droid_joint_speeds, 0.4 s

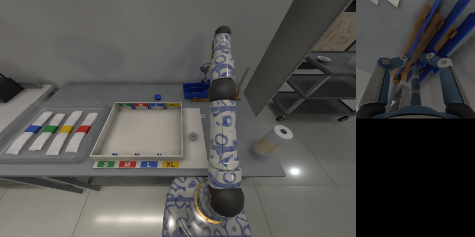R joints -3 50 -25 35 19 98 -14, 650 -51 128, -1 0 -100, 100 4 -1, 20, tips 0 -18 147, 16 9 147, -16 9 147. Torso joints 463. Base. Head 0 52. Camera 16 151 569, 62 0 -78, 0 -100 0

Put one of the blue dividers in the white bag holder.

[0.00, 0.00, 0.00, 0.01, 0.00, -0.02, 0.00, 0.86, 0.000, 0.000, 0.000, 0.000, 0.000, 0.000, 0.000, 0.000, 0.000, 0.000, 0.000, 0.000, 0.000, 0.00, 0.00]
